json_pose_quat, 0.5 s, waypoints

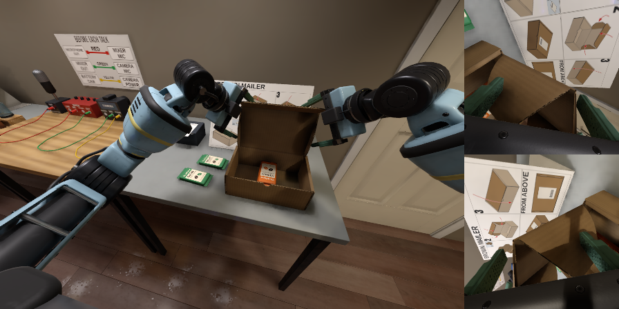R 679 -107 225, 59 44 -67, -55 -39 -74, 108. L 679 97 217, 61 -42 -67, 54 -39 74, 108. Base. Camera 226 21 445, 75 19 -63, 24 -97 0
{"right": {"position": [0.679, -0.107, 0.225], "rotation": [0.364, -0.813, 0.418, -0.179], "gripper": 0.108}, "left": {"position": [0.679, 0.097, 0.217], "rotation": [0.359, 0.811, 0.420, 0.192], "gripper": 0.108}, "base": [0.000, 0.000, 0.000]}

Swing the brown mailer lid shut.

{"right": {"position": [0.659, -0.112, 0.220], "rotation": [0.388, -0.799, 0.402, -0.222], "gripper": 0.093}, "left": {"position": [0.658, 0.098, 0.212], "rotation": [0.385, 0.801, 0.395, 0.234], "gripper": 0.092}}
